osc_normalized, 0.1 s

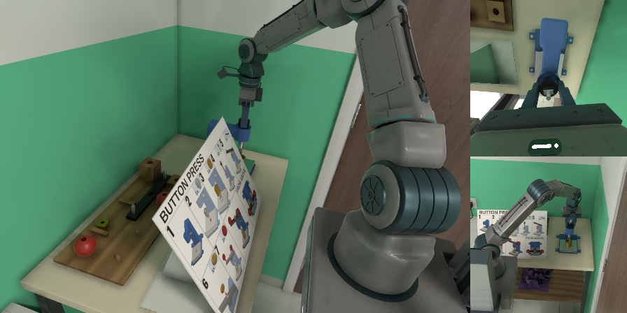R 425 -421 199, -1 0 -100, 18 -98 0, 37. Base. Camera 256 434 594, 18 -83 -52, -96 -27 11

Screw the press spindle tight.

[0.000, 0.000, 0.000, -0.012, 0.001, -0.318, 1.00, 0.000, 0.000, 0.000]
